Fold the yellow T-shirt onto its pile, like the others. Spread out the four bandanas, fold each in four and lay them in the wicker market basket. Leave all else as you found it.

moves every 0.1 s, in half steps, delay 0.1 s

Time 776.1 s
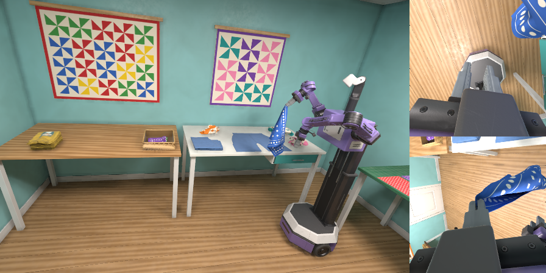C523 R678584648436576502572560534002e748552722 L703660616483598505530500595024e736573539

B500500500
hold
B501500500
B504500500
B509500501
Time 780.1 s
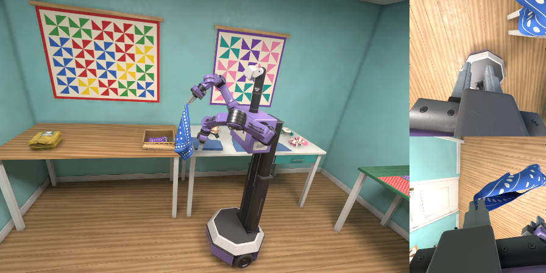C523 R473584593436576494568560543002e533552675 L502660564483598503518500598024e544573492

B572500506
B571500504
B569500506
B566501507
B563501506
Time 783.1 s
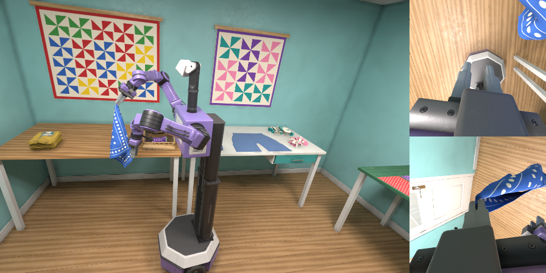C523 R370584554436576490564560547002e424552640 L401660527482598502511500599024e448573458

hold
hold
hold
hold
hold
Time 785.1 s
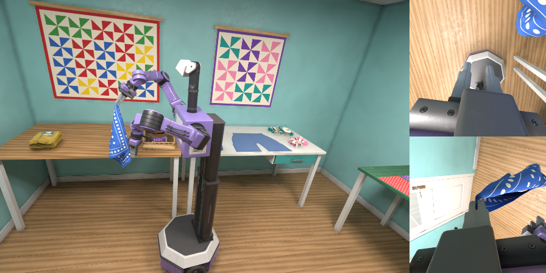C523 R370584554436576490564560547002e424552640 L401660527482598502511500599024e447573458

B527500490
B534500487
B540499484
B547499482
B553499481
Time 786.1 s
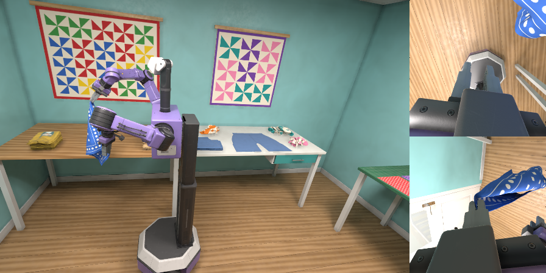C523 R327584557435576498569560540002e391552637 L355660527483598504523500597024e393573453

B574498475
B576498473
B576498473
B576498474
B575498474
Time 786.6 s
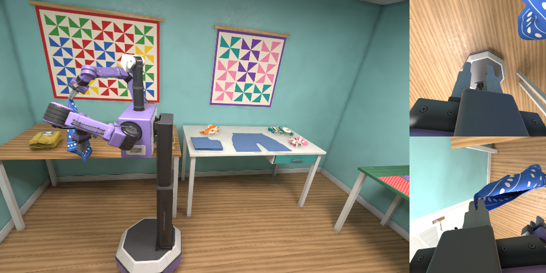C523 R286584564436576504573560532002e356552637 L311660531483598506533500594024e336573454

B573498475
B570498475
B566498476
B562498478
B558499481
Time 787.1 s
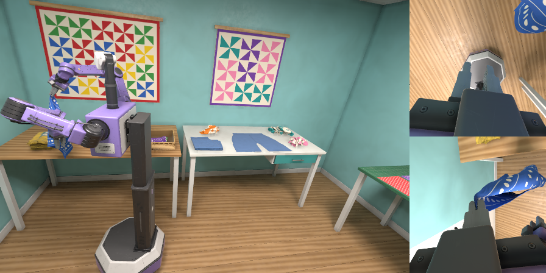C523 R253584574436576510576560525002e329552640 L274661539484598508542500591024e293573460

B553499483
B547499484
B540499485
L504498499 B534499489
B527500491
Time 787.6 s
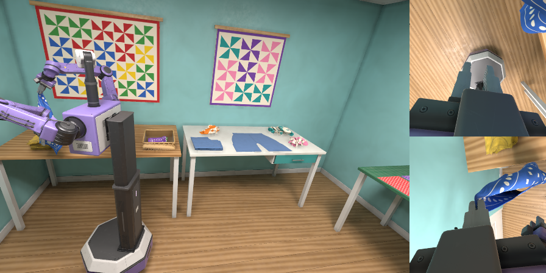C523 R230585582437577514577560521002e312552643 L249661546485598508547500588024e266573465

B520500494
B512500496
B505500496
B501500493
B500500486
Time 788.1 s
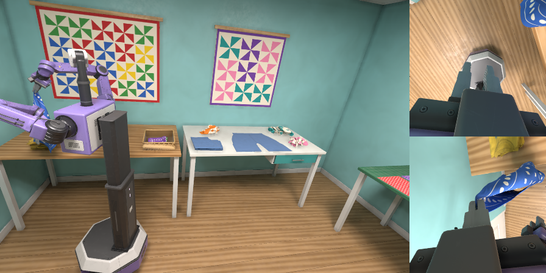C523 R223585584437577515578560520002e307552644 L242661548485598509548500588024e259573466

B502500477
B504500469
L497502503 B505500462
R497502503 B505499455
L500500502 B506499447
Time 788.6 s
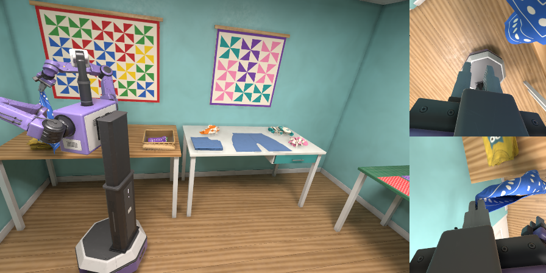C523 R227584596439576521579560512002e318552648 L242660558486598510557500582024e249573477

B507499440
B508499435
R501500504 L500500502 B509499430
R499500502500502500500 L500500502 B509499425
R500500502 B509499421
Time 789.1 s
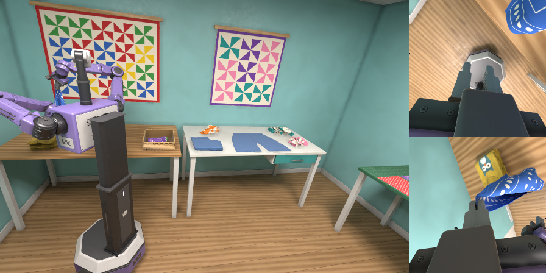C523 R238584620444576533580560496002e336553651 L245660579488598513572500569024e236573496

B510499418
B510499415
B510499413
B510499413
B511499413
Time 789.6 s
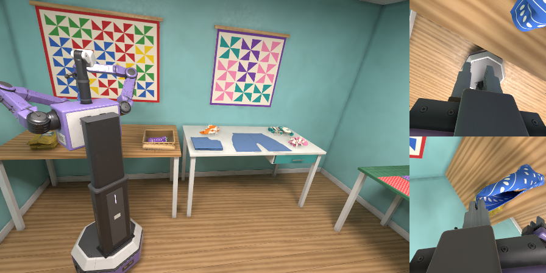C523 R265584652459576550574560469002e370552649 L258660611493598516591500542024e223573539

B510499414
B510499416
B509499419
B509499422
B508499427
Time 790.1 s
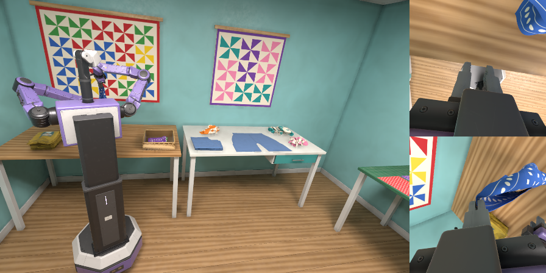C523 R298584672475576560561560449002e397552638 L279660635498598517599500513024e223573577

B508499432
B508499438
B507499443
B506499451
R498498499 B504499458
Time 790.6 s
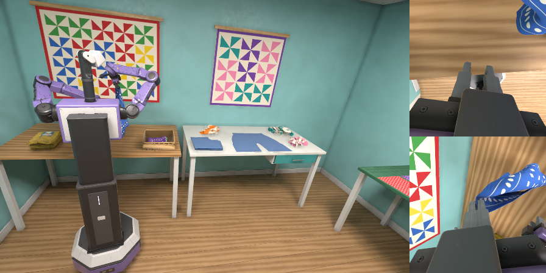C523 R323584679489576564549560437002e411552627 L297660647502598518600500492024e229573599

B504499466
L498500499 B503499474
R498500499 B502499483
R496500501 L496500499 B500499492
hold
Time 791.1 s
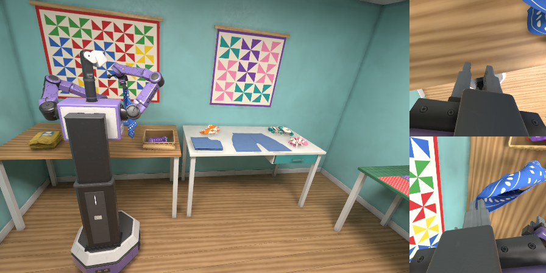C523 R337584681496576565541560432002e418552619 L308660653504598517598500480024e235573612

hold
hold
hold
hold
B500500500
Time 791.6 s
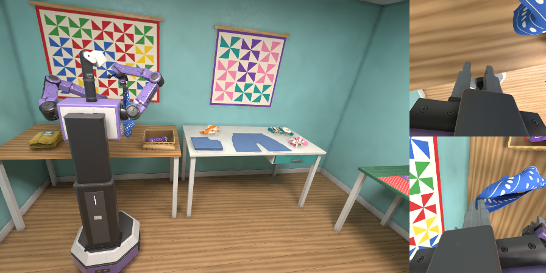C523 R337584681496576565541560432002e418552619 L308660652504598517598500480024e235573612

hold
hold
hold
hold
hold
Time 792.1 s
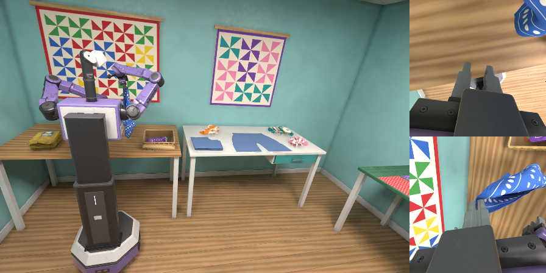C523 R337584681496576565541560432002e418552619 L308660652504598517598500480024e235573612

hold
hold
hold
hold
hold
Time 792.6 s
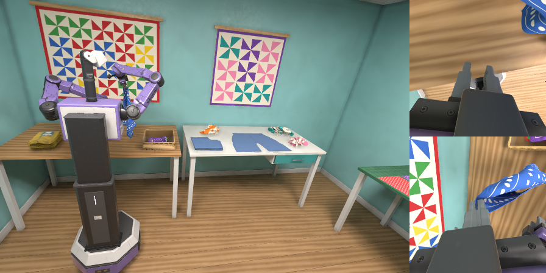C523 R337584681496576565541560432002e418552619 L308660652504598517598500480024e235573612

hold
hold
hold
hold
hold
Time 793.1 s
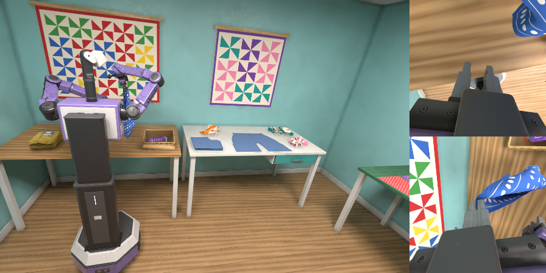C523 R337584681496576565541560432002e418552619 L308660652504598517598500480024e235573612

hold
hold
hold
hold
hold
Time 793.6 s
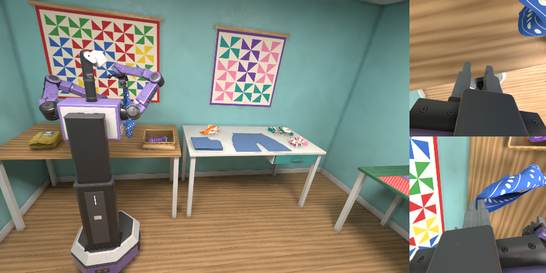C523 R337584681496576565541560432002e418552619 L308660652504598517598500480024e235573612

hold
hold
hold
hold
hold
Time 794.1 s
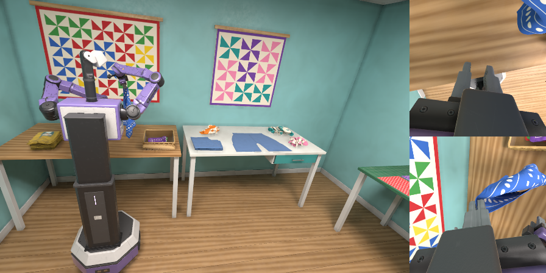C523 R337584681496576565541560432002e418552619 L308660652504598517598500480024e235573612

hold
hold
hold
R491500496 L489500497500496500500
R480502495 L478502493500490500500
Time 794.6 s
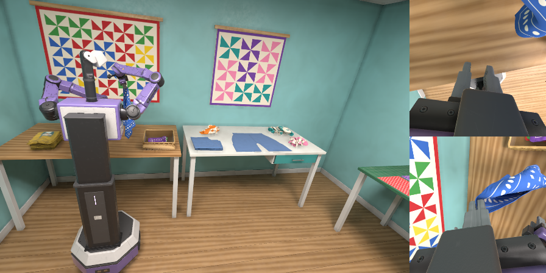C523 R337584681496576565541560432002e418552619 L308660652504598517598500480024e235573612

R465502490500498500500 L462504489500484498500
R451504488499496502500 L449506486500478498500
R436504485 L432506482500472498500
R425506482499496502500 L420508479500466498500
R421506481500496502500 L414508477499464496500
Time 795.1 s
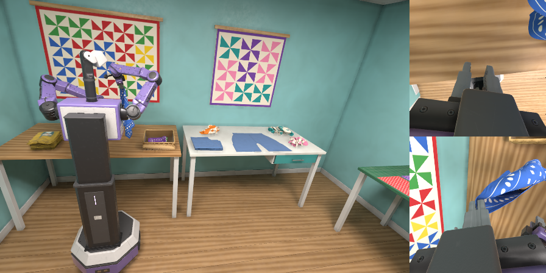C523 R329585679495577564542560432002e413550621 L299661650503598518600499492024e228573608

R418508477499494502500 L411508475501462496500
R418506479499494502500 L411508475500462498500
R418508479499494502500 L411508475500462498500
R421506481 L413508475500462498500
R420508479499496504500 L414508477500462498500
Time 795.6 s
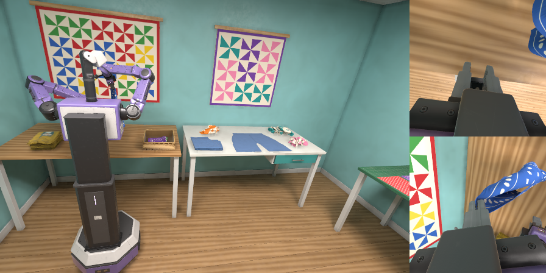C523 R310587674491577563544560433002e396547624 L278663644500598518597496524024e211575593

R420506479499494504500 L411510475500462498500
R418506479 L412508477500462498500
R420506479499494502500 L411510475500462498500
R420506479 L412508477500462498500
R420506479500494502500 L411508475500462498500
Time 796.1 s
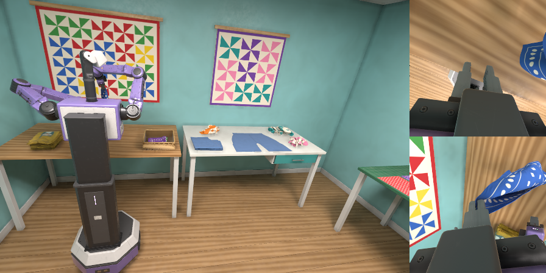C523 R292588670488577562545560434002e381547625 L258665639497598518586493551024e201580576

R418506479500494502500 L412508477500462498500
R418506479499494504500 L411508475500462498500
R421508481 L414508477500464498500
R430506483499496504500 L422506478500468498500
R440504484500496502500 L433506482500472498500
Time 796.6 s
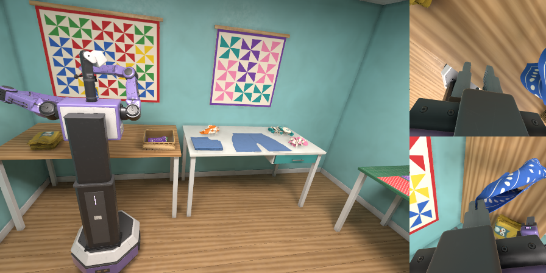C523 R274590666484578561547560435002e365550624 L239667634495599516568491573024e194591558

R456504489500496502500 L449504486498478500500
R469504491 L463502491498484500500
R483502496 L478500495499490502500
hold
hold
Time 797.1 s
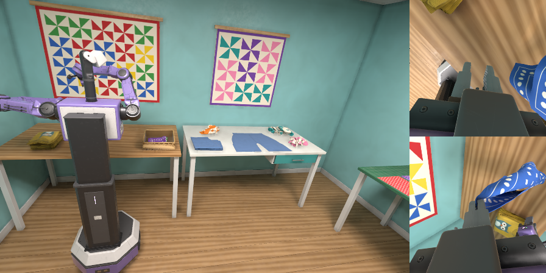C523 R266591663483578561547561436002e359551623 L230668631494599515557491581024e193598551

hold
hold
hold
hold
hold
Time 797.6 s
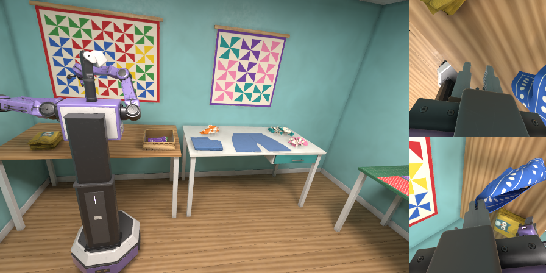C523 R265591663482577561547561436002e359552623 L230668631493599515557492582024e193598551

hold
R504508501
R507518504
R512532507
R519542510500502500500
